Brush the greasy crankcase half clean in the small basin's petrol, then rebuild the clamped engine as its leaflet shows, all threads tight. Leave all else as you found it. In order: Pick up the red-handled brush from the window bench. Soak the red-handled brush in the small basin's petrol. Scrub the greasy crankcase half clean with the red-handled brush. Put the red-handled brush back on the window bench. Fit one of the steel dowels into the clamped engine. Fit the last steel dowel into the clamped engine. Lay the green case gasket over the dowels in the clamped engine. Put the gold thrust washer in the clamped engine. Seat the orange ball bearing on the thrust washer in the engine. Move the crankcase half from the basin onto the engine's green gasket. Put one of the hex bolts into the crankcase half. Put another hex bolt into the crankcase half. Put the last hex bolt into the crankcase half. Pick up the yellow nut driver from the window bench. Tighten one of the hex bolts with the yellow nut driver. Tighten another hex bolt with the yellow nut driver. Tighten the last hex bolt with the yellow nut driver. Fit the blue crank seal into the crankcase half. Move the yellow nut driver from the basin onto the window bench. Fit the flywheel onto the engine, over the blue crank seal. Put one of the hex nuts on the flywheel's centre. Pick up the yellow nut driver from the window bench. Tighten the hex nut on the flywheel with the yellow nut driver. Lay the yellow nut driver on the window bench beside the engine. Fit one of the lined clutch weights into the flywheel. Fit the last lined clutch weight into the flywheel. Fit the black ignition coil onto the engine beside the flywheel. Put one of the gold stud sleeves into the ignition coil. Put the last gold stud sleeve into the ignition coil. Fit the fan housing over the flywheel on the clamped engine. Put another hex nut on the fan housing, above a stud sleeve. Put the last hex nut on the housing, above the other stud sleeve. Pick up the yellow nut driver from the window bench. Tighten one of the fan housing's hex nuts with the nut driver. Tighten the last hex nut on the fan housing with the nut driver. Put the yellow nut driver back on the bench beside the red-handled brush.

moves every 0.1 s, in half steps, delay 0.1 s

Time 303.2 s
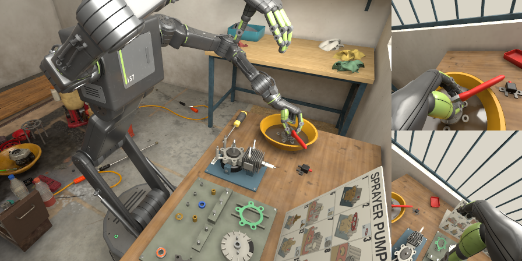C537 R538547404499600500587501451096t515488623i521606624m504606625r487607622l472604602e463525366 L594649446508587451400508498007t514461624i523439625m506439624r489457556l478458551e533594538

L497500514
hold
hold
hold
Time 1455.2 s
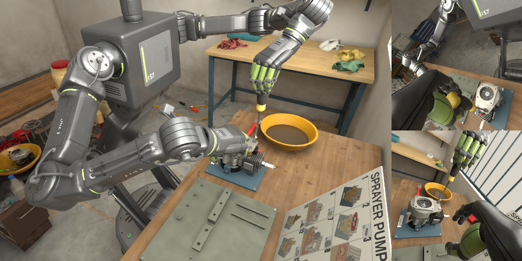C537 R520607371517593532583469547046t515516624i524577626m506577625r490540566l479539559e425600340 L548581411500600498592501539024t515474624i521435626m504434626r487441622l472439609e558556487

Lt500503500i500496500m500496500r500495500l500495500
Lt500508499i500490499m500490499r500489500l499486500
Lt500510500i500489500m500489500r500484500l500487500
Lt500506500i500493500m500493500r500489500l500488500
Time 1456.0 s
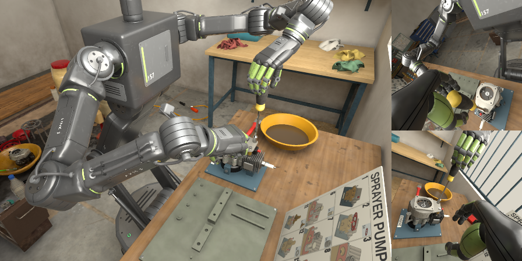C537 R520607371517593532583469547046t515516624i524577626m506577625r490540566l479539559e425600340 L548581411500600498592500539048t515485624i522422626m504422626r487423622l472420610e558556487

L500498504500492500500t500499500m500501500
L498498504500470500500
L496500502500442500500
L498500502502418500500e509488567
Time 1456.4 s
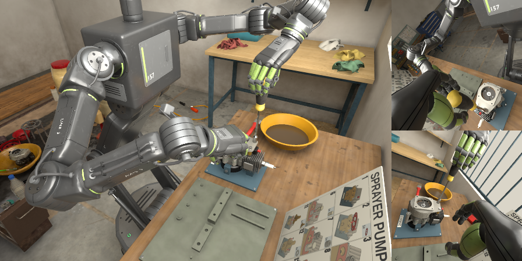C537 R520607371517593532583469547046t515516624i524577626m506577625r490540566l479539559e425600340 L548581411500600499587500549046t515484624i522422626m504423626r487423622l472420610e559556490

L498498502502404500500
L496496502500402500500
L496498502498406500500e492452554
L498498500500408500500
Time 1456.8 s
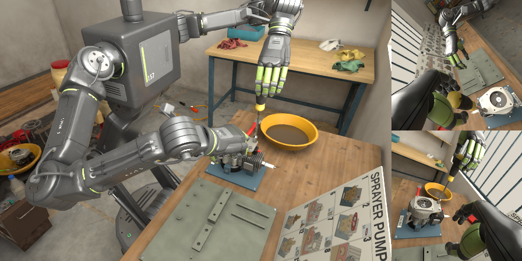C537 R520607372517593532583469547046t515516624i524577626m506577625r490540566l479539559e425600340 L548581411501600501529499596046t515484624i522422626m504423626r487423622l472420610e560552505

L498498500500408502500e483438512
L496498500500410502500
L498498502500406500500
L500498502500402500500
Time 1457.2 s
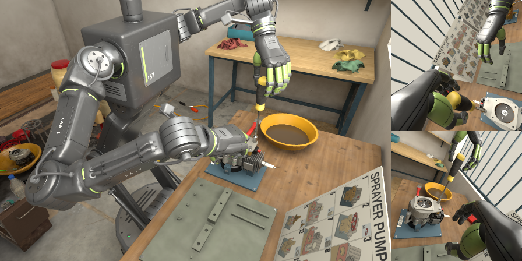C537 R520607371517593532583469547046t515516624i524577626m506577625r490540566l479539559e425600340 L547581410500600501461499592046t515484624i522422626m504423626r487423622l472420610e557539509

L500498500500400500500e469444434
L500498500502396498500
L502496502502394498500
L500498502502394500500e453464409
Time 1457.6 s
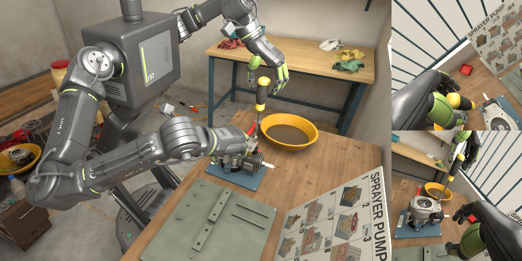C537 R520607371517593532583469547046t515516624i524577626m506577625r490540566l479539559e425601340 L548581410500600500408500538046t515484624i522422626m504423626r487423622l472420610e550527496

L500498504502396500500
L500496504502396498500e455490413
L500498504502394500500e454496417
L500498504502396500500e470520424
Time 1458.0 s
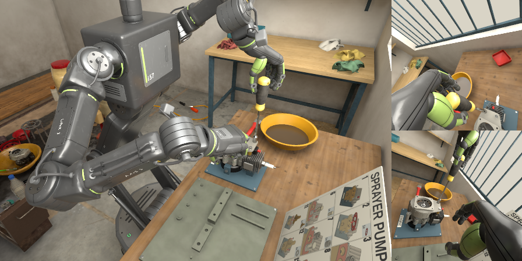C537 R520607371517593532583469547046t515516624i524577626m506577625r490540566l479539559e425601340 L548581410500600500408500460046t515484624i522422626m504423626r487423622l472420610e541522477

L498498502502412500500
L498500504502430500500e478518456
L499498506500458500500
hold
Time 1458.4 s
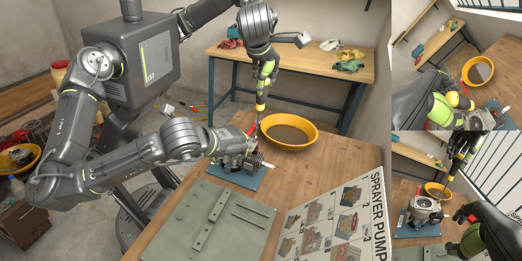C537 R520607371517593532583469547046t515516624i524577626m506577625r490540566l479539559e425600340 L548581410500600501448500414046t515484624i522422626m504423626r487423622l472420610e535525464

L498498504500498500500
hold
Lt500497500i499504500m500504500r500504500l500502500
Lt500495500i499505500m500506500r500505500l500503500
